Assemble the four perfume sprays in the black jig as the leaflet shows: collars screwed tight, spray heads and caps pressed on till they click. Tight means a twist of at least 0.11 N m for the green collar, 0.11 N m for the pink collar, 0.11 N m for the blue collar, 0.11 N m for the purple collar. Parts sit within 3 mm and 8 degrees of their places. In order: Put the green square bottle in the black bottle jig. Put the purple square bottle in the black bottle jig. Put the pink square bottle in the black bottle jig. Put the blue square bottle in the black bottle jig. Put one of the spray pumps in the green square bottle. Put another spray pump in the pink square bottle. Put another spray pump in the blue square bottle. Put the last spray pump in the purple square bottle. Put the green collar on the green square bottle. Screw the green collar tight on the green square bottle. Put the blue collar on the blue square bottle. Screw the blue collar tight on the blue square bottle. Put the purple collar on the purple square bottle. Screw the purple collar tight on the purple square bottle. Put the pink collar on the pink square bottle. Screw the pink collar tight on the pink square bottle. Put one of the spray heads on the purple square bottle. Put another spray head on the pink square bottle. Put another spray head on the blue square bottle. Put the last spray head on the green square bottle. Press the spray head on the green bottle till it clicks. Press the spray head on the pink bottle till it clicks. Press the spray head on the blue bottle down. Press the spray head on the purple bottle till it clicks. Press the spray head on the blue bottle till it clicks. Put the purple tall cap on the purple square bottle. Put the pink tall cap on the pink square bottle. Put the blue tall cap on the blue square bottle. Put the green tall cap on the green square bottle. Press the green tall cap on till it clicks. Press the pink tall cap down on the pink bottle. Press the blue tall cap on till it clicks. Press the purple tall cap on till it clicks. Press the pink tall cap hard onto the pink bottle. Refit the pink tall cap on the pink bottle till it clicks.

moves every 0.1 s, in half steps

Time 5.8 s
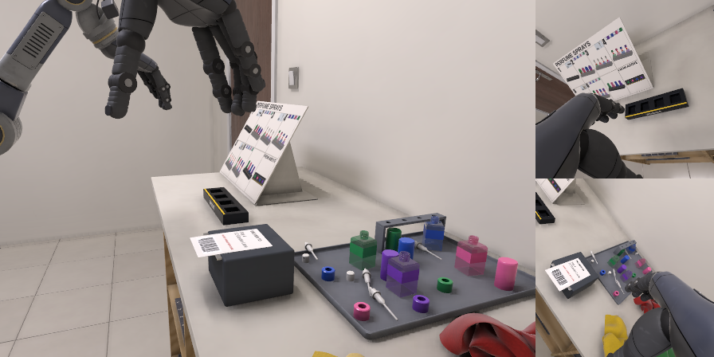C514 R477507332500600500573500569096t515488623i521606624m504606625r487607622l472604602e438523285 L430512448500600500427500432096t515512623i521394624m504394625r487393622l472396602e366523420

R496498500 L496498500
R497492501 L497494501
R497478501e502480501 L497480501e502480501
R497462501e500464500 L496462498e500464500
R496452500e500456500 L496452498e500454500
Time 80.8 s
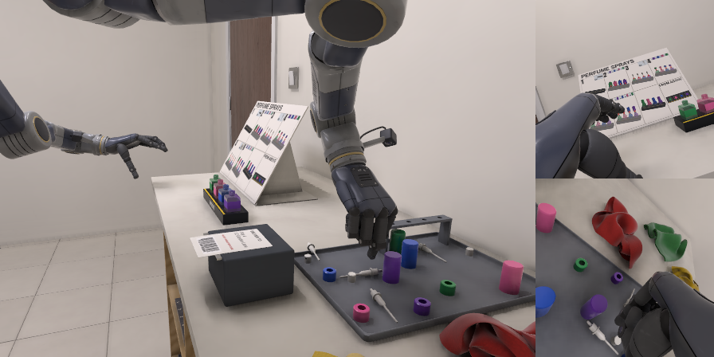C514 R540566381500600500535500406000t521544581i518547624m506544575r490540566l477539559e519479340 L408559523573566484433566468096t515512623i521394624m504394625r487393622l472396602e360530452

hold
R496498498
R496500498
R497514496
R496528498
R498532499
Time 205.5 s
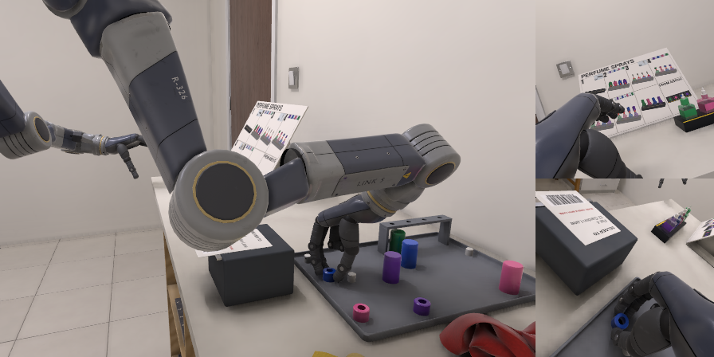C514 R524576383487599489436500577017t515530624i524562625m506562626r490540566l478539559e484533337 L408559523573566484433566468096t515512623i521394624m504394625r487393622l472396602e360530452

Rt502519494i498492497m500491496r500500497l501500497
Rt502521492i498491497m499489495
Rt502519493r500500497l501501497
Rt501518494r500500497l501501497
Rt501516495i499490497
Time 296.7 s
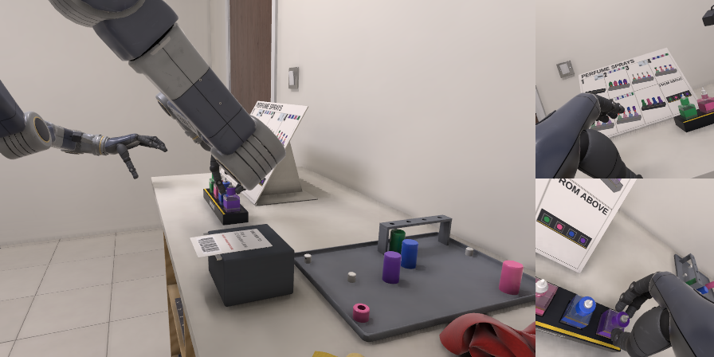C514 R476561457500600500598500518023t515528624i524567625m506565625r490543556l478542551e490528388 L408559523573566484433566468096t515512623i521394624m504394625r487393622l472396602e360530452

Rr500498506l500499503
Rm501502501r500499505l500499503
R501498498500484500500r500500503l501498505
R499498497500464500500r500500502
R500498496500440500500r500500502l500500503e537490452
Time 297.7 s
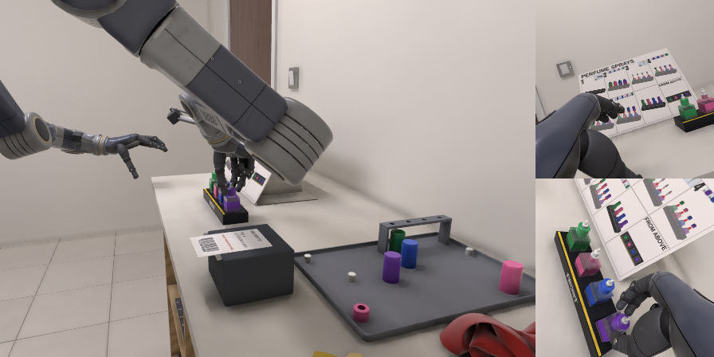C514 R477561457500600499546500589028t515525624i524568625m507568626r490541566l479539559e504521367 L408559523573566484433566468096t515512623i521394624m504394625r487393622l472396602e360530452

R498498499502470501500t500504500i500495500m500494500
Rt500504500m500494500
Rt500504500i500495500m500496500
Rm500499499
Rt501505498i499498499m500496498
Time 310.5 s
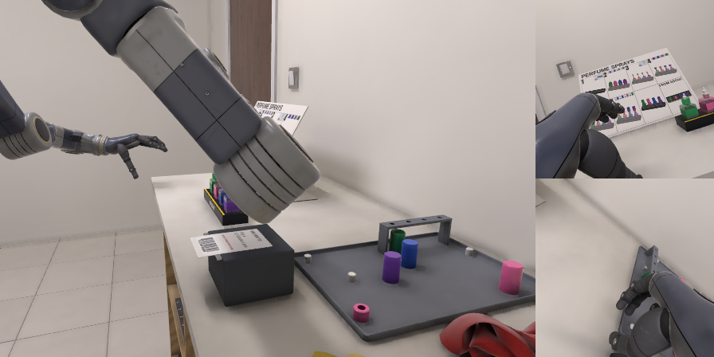C514 R499550416501600494598500520030t515524625i524569626m506569625r490541565l478540559e497526344 L408559523573566484433566468096t515512623i521394624m504394625r487393622l472396602e360530452

R535500433496544500500e562420472
R539500426496548500500e578388471
R542500420494552499500l500499501e555398468
R548500410493558501500e527418458
R553498399494564503500e512420443
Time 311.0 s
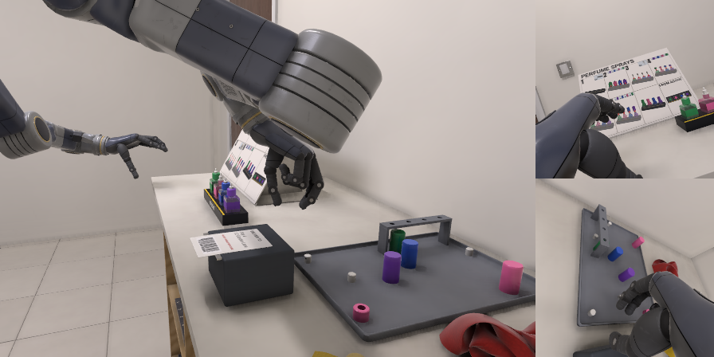C514 R510550395498600490596500473030t515524625i524569626m506570625r490541566l479539560e510503334 L408559523573566484433566468096t515512623i521394624m504394625r487393622l472396602e360530452

R558498390494566503500e502412436
R559500389494566503500e496404439
R558506390495562504500e489402447
R555514396495554504500e490402463
R545536415496544503500e498428487
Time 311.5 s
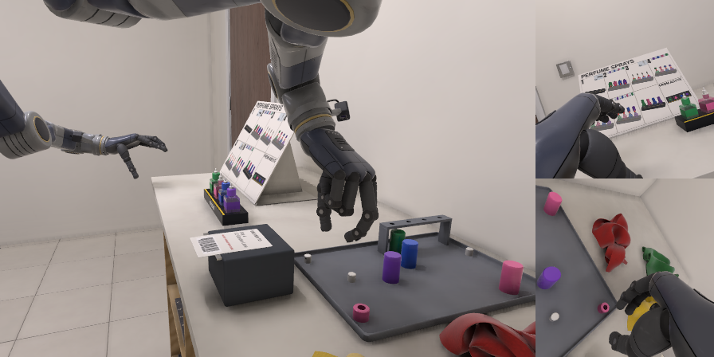C514 R524551368489599490568500427030t515524625i524569626m506570625r490541566l479539560e508477318 L408559523573566484433566468096t515512623i521394624m504394625r487393622l472396602e360530452

R531556442499534502500e510456512
R517558468499522502500e517490520
R507550486497512501500
R498530495
R496510498500502500500
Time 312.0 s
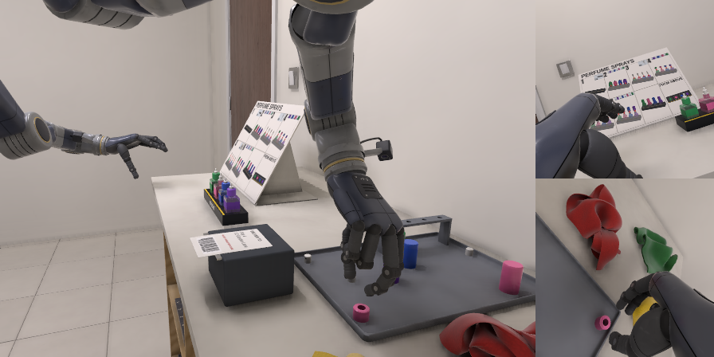C514 R531565357485598491549500413030t515524625i524569626m506570625r490541566l479539560e510475321 L408559523573567484433566467096t515512623i521394624m504394625r487393622l472396602e360530452

hold
hold
hold
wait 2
R497498501
hold
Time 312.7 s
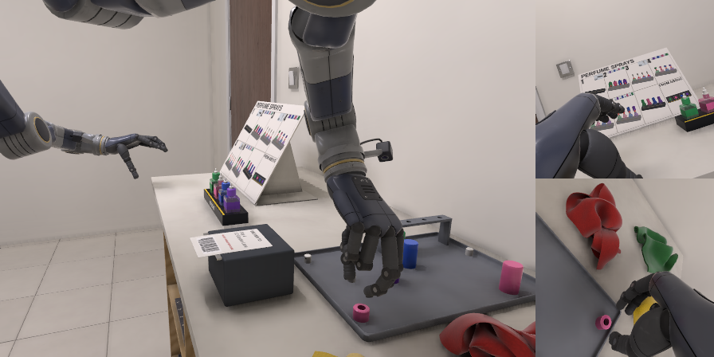C514 R531565357485598492549500413030t515524625i524569626m506570625r490541566l479539560e510475321 L408559523573566484433566468096t515512623i521394624m504394625r487393622l472396602e360530452

hold
R498498499
hold
R499504497
R499520497
R499532497
R501536498
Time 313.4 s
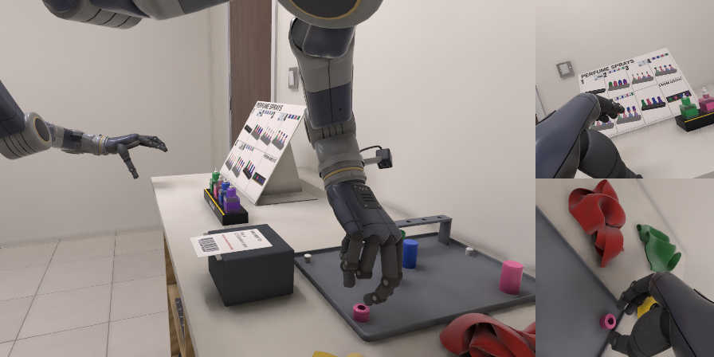C514 R531569357485598492549500413030t515524625i524569626m506570625r490541566l479539560e510478321 L408559523573566484433566468096t515512623i521394624m504394625r487393622l472396602e360530452

R501532498
R498526499
R496516498
R497508496
hold
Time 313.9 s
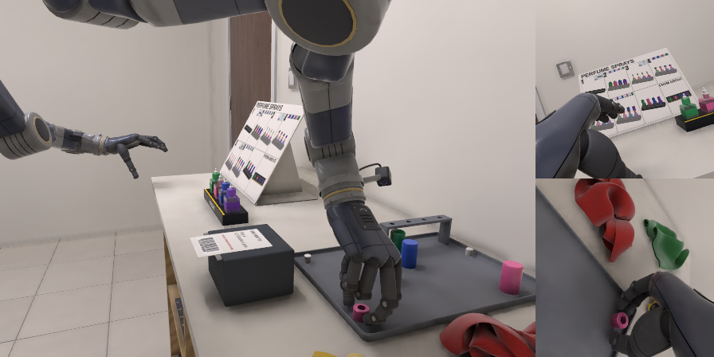C514 R531575357485598492549500413030t515524625i524569626m506570625r490541566l479539560e510482322 L408559523573566484433566468096t515512623i521394624m504394625r487393622l472396602e360530452

R498498499
Rt500506500i500494500m500495500
hold
Rt500506500i500494500m500495500
Rt500505500i500495500m500495500
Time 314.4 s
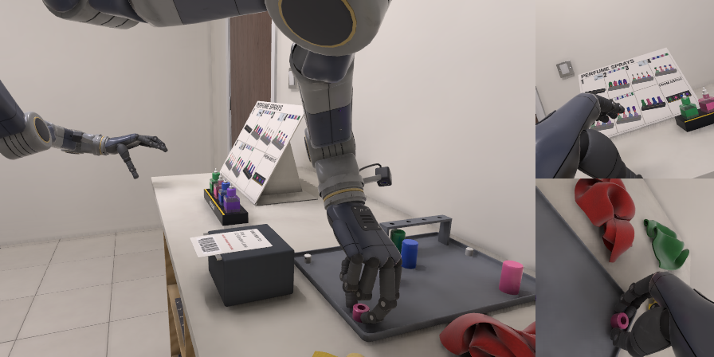C514 R531575357485598492549500413019t515530625i524564626m506565625r490541566l479539560e510482322 L408559523573566484433566468096t515512623i521394624m504394625r487393622l472396602e360530452

Rt500503499i500498499m500498499
Rt501514495i499493497m500494497r500500499l500501498
Rt502524491i498489496m499490495r500500497l501500497
Rt502525490i498488496m499488495l501500497
Rt502526489i498487496m499486494r500500497l501501497
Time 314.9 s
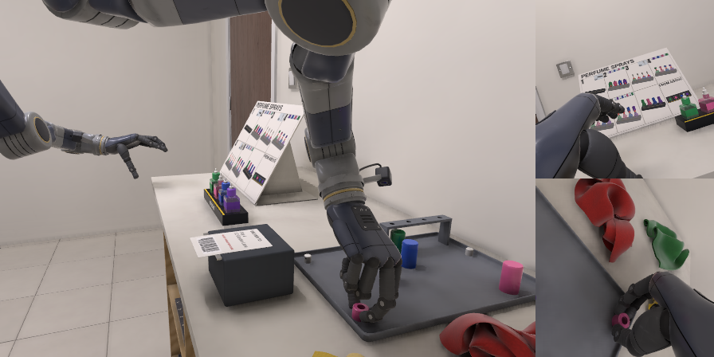C514 R531575357485598492549500413012t516534623i524560625m506564625r490541563l479539557e510482322 L408559523573566484433566468096t515512623i521394624m504394625r487393622l472396602e360530452

Rt502525490r500500497l501501497
Rt501522491i498491497
Rt501520492i498494498m500487495r500500497l500500498
Rt501517493i498496498m500490496l500500498
R500498500t500513496i499497499m501491497r500501497l500500498
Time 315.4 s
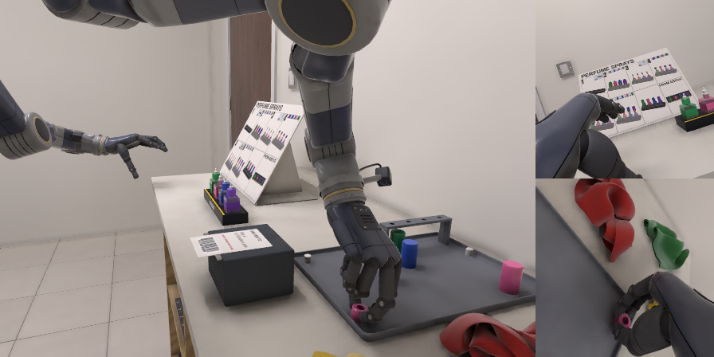C514 R531575357485598492549500413010t516535623i524558625m505564625r490541559l479540554e510482322 L408559523573566484433566468096t515512623i521394624m504394625r487393622l472396602e360530452

R503498499t499511496m501492497l500501498
R506498501m500490496r500501498e506496510
R508498502t500511496m500491496r500501499
R507498504t500506498i499498499m500495498
Rt500501500i500501500m500499500r500500501
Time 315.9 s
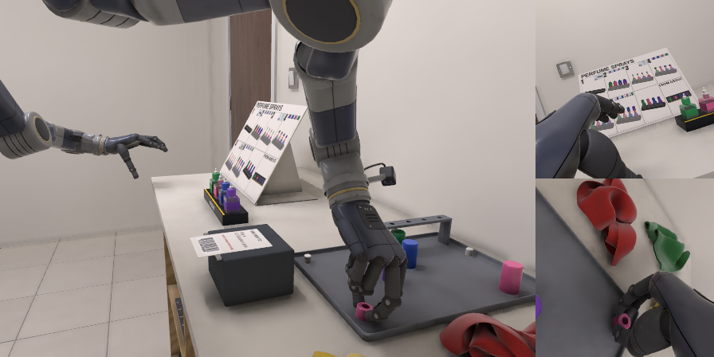C514 R533575358485598492549500413012t515534623i524559625m506564625r490542557l479541551e511481324 L408559523573566484433566468096t515512623i521394624m504394625r487393622l472396602e360530452

R498500499t501499500i500502500m500502500l500499501
Rt501498500i500503500m500504500
Rt501497500i500504500m500504500
R498498499t500494500i500506500m500505500r500499501l500500501
Rt500494500i500506500m500502500r500500503l500500503
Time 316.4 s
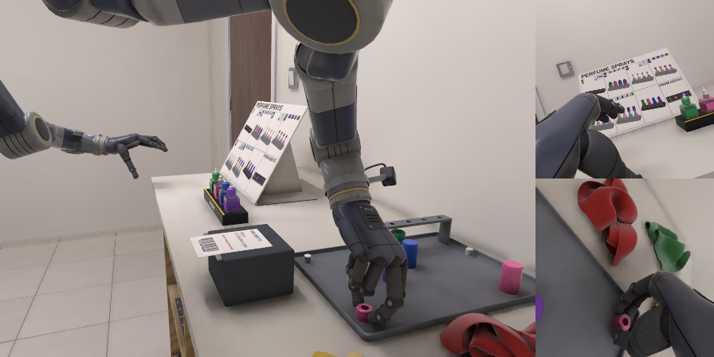C514 R533575358485598492549500413022t515530624i524565625m506569625r490541558l478540552e511482324 L408559523573566484433566468096t515512623i521394624m504394625r487393622l472396602e360530452

Rt500495501r500500504
Rm500499500r500499503
Rr500500502l500500502
Rr500500502
hold
Rr500500502l501500502
R496498498r499500502
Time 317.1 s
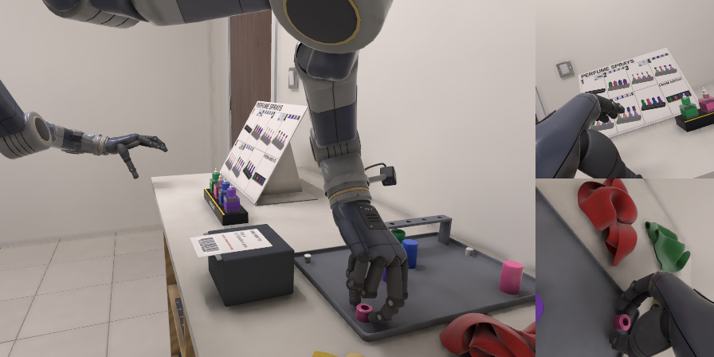C514 R533575358485598492549500413029t515525625i524569625m506569625r490541564l479540558e511482324 L408559523573566484433566468096t515512623i521394624m504394625r487393622l472396602e360530452

R493500496498500499500
R492500494t500506500i500497501m500495500r500499502l500499502
R493498496
Rt500505500i500496500m500495500
Rt500504500i500494500m500495500
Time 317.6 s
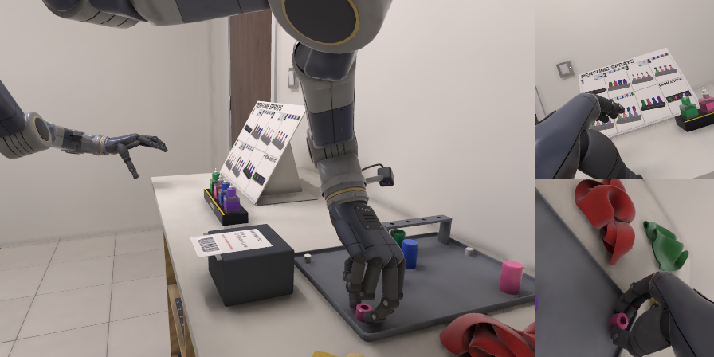C514 R532575357485598491549499413019t515530625i524565626m506564625r490540566l478539560e511482323 L408559523573566484433566468096t515512623i521394624m504394625r487393622l472396602e360530452

Rt500510497i499494498m500495498r500500499l500500499
Rt502523491i498489496m500490495r500500497l501500497
Rt502526489i498488495m499489494
Rt502522491i499489496m499490495r500500497l501501497
Rt501518493m500490496r500500497l501501497
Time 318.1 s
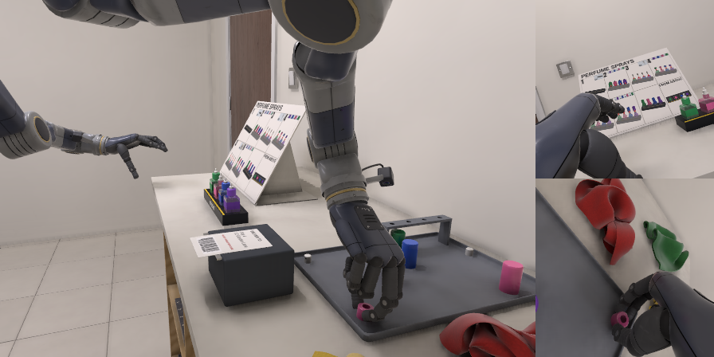C514 R532575357485598491549499413013t516534623i524562625m505562624r490540563l479539556e511482323 L408559523573566484433566468096t515512623i521394624m504394625r487393622l472396602e360530452

Rt501516494i498490497m500491497r500500497
Rr500500497l500500498
Rm500492497r500500497l500500498
Rt501516495l500500498
R495486504501498498500t500515495i499491497r500501498l500501498
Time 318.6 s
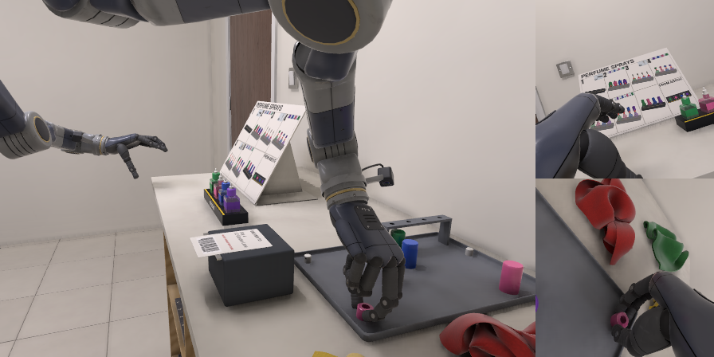C514 R532575357485598491549499413014t516533624i523562625m506562625r491540558l479540553e511482323 L408559523573566484433566468096t515512623i521394624m504394625r487393622l472396602e360530452

R491460513501496498500m500493497
R481440533500486500500t500515495i499492498r499501499
R465436563500472500500t501516495r499501499l500501499e521464529
R452444588500458500500t501518494i499491497m499491496e531470553
R445456600499448502500t502519493i499490497r500501499e534486572
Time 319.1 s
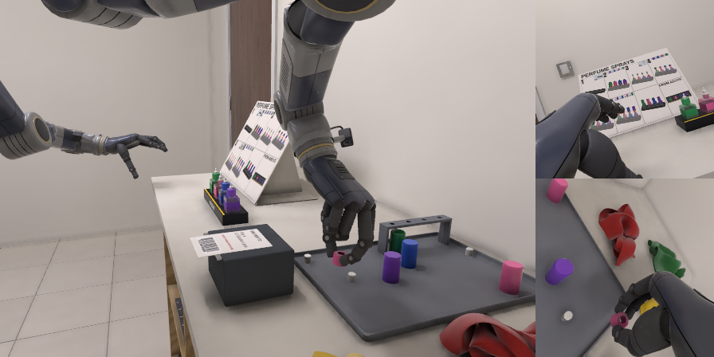C514 R524560373488599488569499428013t515534624i524562625m506562625r490541557l478541551e515474329 L408559523573566484433566468096t515512623i521394624m504394625r487393622l472396602e360530452

R442464605499440502500r500501499e533494583
R441470607500434500500i498491497r500502499e530494593
R443472603500432500500t501515495i498492497m500493497e525492594
R444474597500432500500t501516495i498491497m500492497e518492591
R445476595502430501500t501517494e509486586
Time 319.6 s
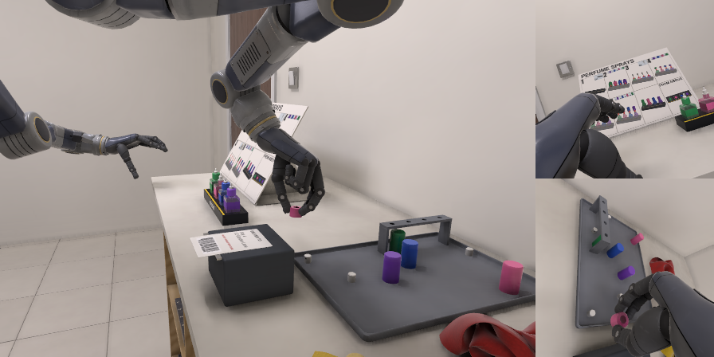C514 R509553401498598482598499482013t515534624i524562625m505562625r490543556l478541551e522472353 L408559523573566484433566468096t515512623i521394624m504394625r487393622l472396602e360530452

R448482595502430501500e504484583
R450486591500430500500t501516495i498492497e500484577
R450490591499430502500t501517494i498491497e496486568 Le500498504
R448494590501430503500e493484560
R448496590502432501500e490486558
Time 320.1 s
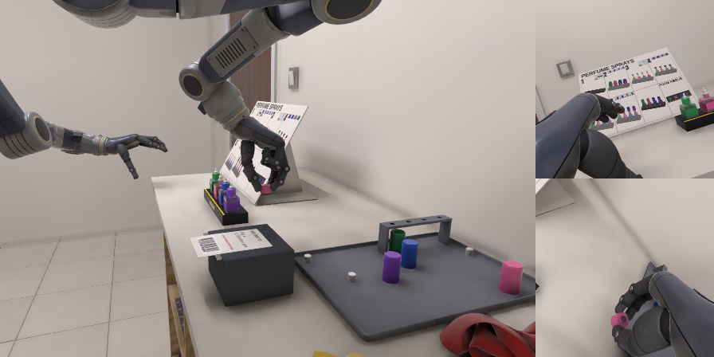C514 R496550427509598484588500547013t515533624i523562625m505562625r490543556l478541551e521468374 L408559523573566484433566468096t515512623i521394624m504394625r487393622l472396602e360530452

R449496593502432501500t502518494e488488553
R448498595502430501500e486490547
R449498597502430501500e486488544
R446500603502430501500e486492544
R444500606502434501500e480494551
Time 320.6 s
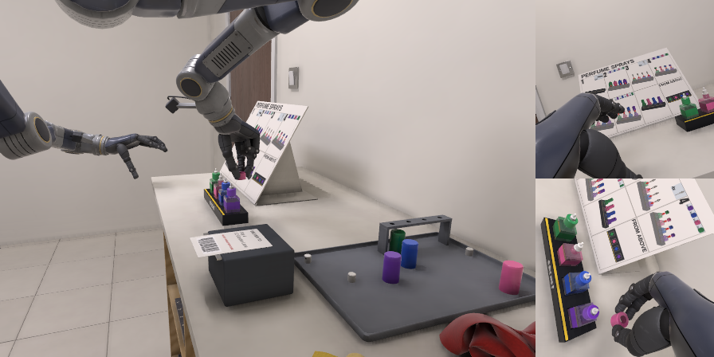C514 R481550455517598492541501591013t515534624i523562625m505562625r490543556l478541551e517465388 L408559523573566484433566468096t515512623i521394624m504394625r487393622l472396602e360530452

R444498606502438501500e476494555
R447500601501446503500e474498554
R454500591501458503500t501517494e473502551
R464506573502470501500e473506547
R473512556504480502500
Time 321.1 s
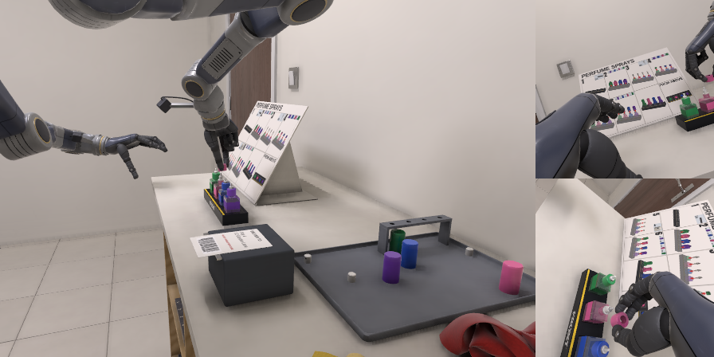C514 R469551478519598498503501600013t515534624i523562625m505562625r490543556l478541551e510464403 L408559523573566484433566467096t515512623i521394624m504394625r487393622l472396602e360531452

R484512535502488501500
R495506513502496501500
Rt500514495i499492497m501493497
Rt500511497i499493498m501495498
R499498497
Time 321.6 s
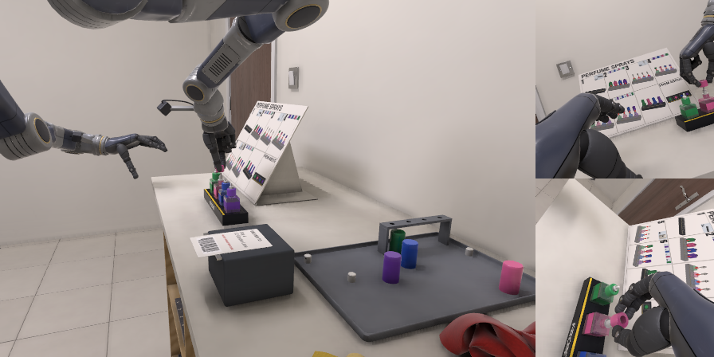C514 R467553483518598500498500600014t515533624i524562625m506562625r490543556l478541551e508466405 L408559523573566484433566468096t515512623i521394624m504394625r487393622l472396602e360531452

Rt500512496
Ri499494498
R499500497
R500500496
hold
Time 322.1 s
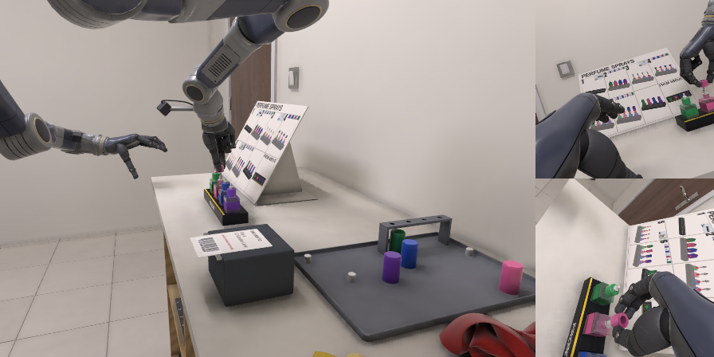C514 R467553482518598500498500600014t514533624i524562625m506562625r490543556l478541551e508466405 L408559523573566484433566468096t515512623i521394624m504394625r487393622l472396602e360531452

Rt502513496m500494498
hold
hold
R503498499503500504500i499493498
R504500500506500510500
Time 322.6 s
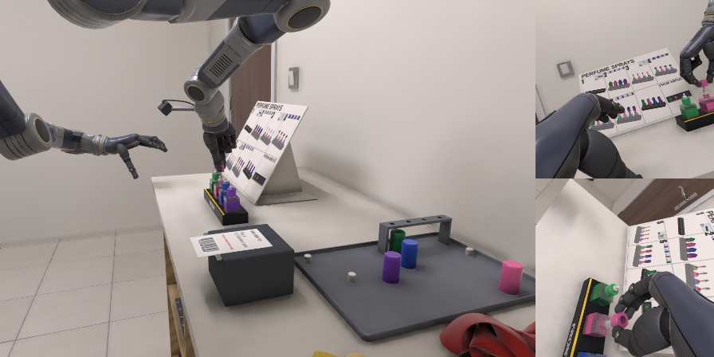C514 R467553483516599501498499600014t515533624i524562625m507562625r490543556l478541551e509466405 L408559523573566484433566467096t515512623i521394624m504394625r487393622l472396602e360531452

hold
hold
R499506497
R499514497
R499518497
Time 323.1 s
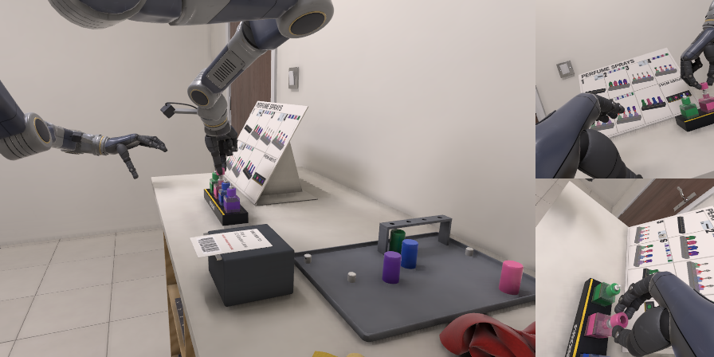C514 R468555483513599502498498600014t515533624i524562625m507562625r490543556l478541551e510469403 L408559523573566484433566468096t515512623i521394624m504394625r487393622l472396602e360531452

R499518497
R499516497
R498512499t502512496i498494498
R500510500
R501508498
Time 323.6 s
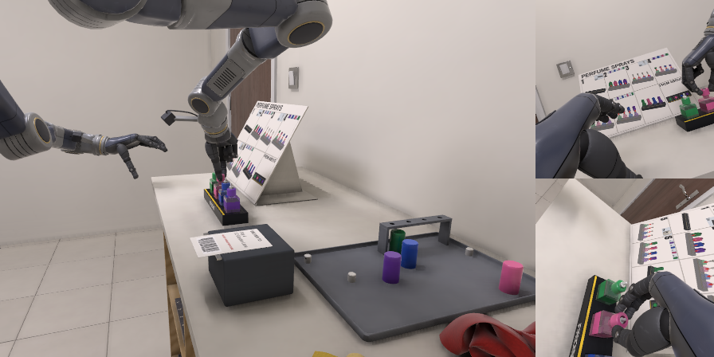C514 R468559483514599502498498600014t515533624i523562625m507562625r490543556l478541551e510472403 L408559523573566484433566468096t515512623i521394624m504394625r487393622l472396602e360531452

R499504497t502513496i499493498
Re498496504
Rt502514496m499493497
hold
R499500497500502500500
